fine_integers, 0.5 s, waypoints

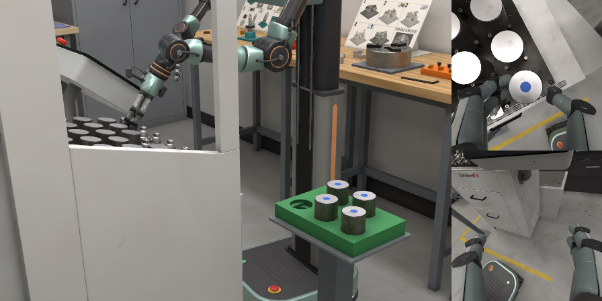R 373 -327 91, 65 50 -57, 53 -84 -12, 126, tips 0 -75 146, 12 74 147, -12 74 147. L 669 201 116, 56 -11 -82, -35 -93 -12, 42, tips 0 29 145, 12 -30 146, -12 -30 146. Base. Camera 1169 1774 620, -42 -84 -35, -89 46 -3
37286,-32676,9123,-24281,-6242,-12054,12610,0,-7488,14559,1151,7362,14674,-1151,7362,14674,66944,20054,11596,-29352,5963,-9383,4216,0,2903,14456,1151,-3045,14620,-1152,-3000,14626,0,0,0

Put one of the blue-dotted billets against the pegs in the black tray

37228,-32684,9142,-24277,-6253,-12079,12610,0,-7487,14559,1151,7360,14675,-1152,7360,14675,66731,19863,11529,-29411,5964,-9325,2896,0,2554,14355,1151,-2752,14571,-1152,-2708,14579,-5,-5,0
